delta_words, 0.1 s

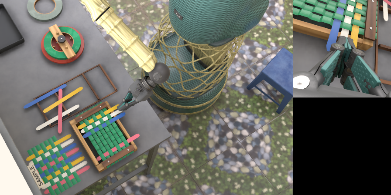R 10 1627 644, -61 69 -39, -54 0 84, 0. Base. Camera 1684, 6 92 39, 100 -7 0

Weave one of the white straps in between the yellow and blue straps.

R left 4 down 1 near 3 open 1 B500500500
